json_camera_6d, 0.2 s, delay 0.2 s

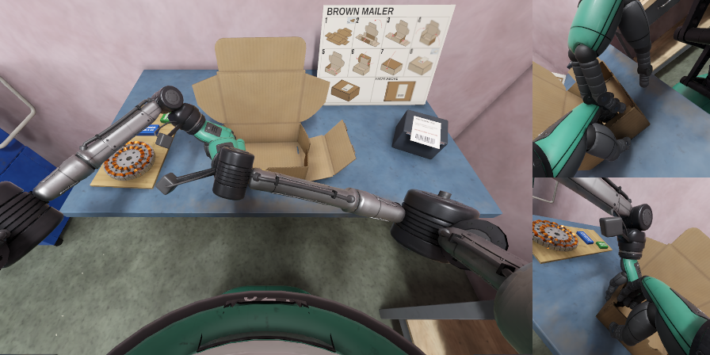R -105 -20 525, -7 39 92, -27 -89 36, 40, tips 15 20 124, 21 74 125, 4 75 125, -12 74 122, -28 77 109. L -120 -38 614, -1 60 80, -100 -5 3, 6, tips 16 -33 124, 22 -54 126, 4 -53 125, -12 -52 122, -27 -51 109. Base. Head 0 52. Camera 1335, 0 -56 -83
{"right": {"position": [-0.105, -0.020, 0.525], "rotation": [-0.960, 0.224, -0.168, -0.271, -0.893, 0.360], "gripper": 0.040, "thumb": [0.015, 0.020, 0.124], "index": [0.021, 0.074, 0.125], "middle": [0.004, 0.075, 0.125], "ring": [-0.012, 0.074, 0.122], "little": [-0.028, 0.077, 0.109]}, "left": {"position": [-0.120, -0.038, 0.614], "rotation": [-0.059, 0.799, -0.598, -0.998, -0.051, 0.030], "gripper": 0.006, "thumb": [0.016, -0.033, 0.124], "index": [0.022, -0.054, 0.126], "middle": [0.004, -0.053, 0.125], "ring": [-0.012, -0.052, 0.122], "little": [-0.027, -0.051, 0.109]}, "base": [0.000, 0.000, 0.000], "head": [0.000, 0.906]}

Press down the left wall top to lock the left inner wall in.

{"right": {"position": [-0.100, -0.015, 0.544], "rotation": [-0.962, 0.224, -0.156, -0.270, -0.867, 0.419], "gripper": 0.043, "thumb": [0.015, 0.020, 0.124], "index": [0.021, 0.073, 0.126], "middle": [0.003, 0.082, 0.126], "ring": [-0.013, 0.084, 0.123], "little": [-0.028, 0.077, 0.109]}, "left": {"position": [-0.119, -0.036, 0.612], "rotation": [-0.079, 0.823, -0.562, -0.997, -0.068, 0.041], "gripper": 0.003, "thumb": [0.016, -0.034, 0.124], "index": [0.021, -0.054, 0.126], "middle": [0.004, -0.053, 0.126], "ring": [-0.012, -0.052, 0.122], "little": [-0.027, -0.051, 0.109]}, "base": [0.000, 0.000, 0.000], "head": [0.000, 0.905]}
